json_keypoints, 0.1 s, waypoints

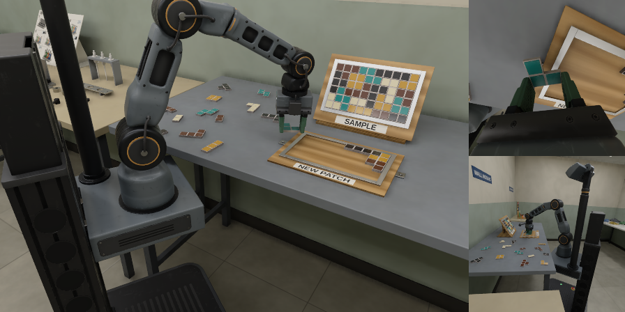R 486 -34 60, 0 2 -100, 88 -48 0, 48. Base. Camera -66 -810 500, 37 79 -50, 90 -43 -1
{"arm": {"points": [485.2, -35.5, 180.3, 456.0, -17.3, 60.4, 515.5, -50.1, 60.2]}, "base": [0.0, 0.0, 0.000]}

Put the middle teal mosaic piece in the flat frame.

{"arm": {"points": [499.6, -97.6, 180.1, 477.9, -78.9, 60.0, 524.2, -113.8, 60.2]}, "base": [0.5, 0.0, 0.001]}
